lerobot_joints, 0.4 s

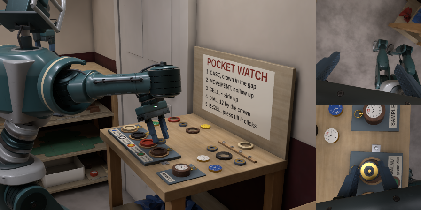R joints 114 69 -121 135 -100 101 -23, 314 -345 75, -2 -42 -91, -100 5 0, 38. L joints 13 115 23 125 -48 102 -138, 264 322 289, 0 0 -100, 0 -100 0, 110. Torso joints 368. Base. Camera -551 -1231 564, 67 69 -29, 72 -70 -1
{"right_j1.pos": 113.9, "right_j2.pos": 69.0, "right_j3.pos": -121.0, "right_j4.pos": 135.2, "right_j5.pos": -100.2, "right_j6.pos": 101.0, "right_j7.pos": -23.3, "right_grip.pos": 35, "left_j1.pos": 12.6, "left_j2.pos": 115.4, "left_j3.pos": 22.6, "left_j4.pos": 125.2, "left_j5.pos": -48.2, "left_j6.pos": 101.6, "left_j7.pos": -138.0, "left_grip.pos": 100, "t1.pos": 368.3, "forward.pos": 0.0, "left.pos": 0.0, "turn_left.pos": 0.0}

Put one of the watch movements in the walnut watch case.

{"right_j1.pos": 113.2, "right_j2.pos": 68.2, "right_j3.pos": -121.0, "right_j4.pos": 135.2, "right_j5.pos": -100.1, "right_j6.pos": 100.6, "right_j7.pos": -22.2, "right_grip.pos": 25, "left_j1.pos": 12.6, "left_j2.pos": 115.4, "left_j3.pos": 22.6, "left_j4.pos": 125.1, "left_j5.pos": -48.2, "left_j6.pos": 101.6, "left_j7.pos": -138.1, "left_grip.pos": 100, "t1.pos": 368.3, "forward.pos": 0.0, "left.pos": 0.0, "turn_left.pos": 0.0}
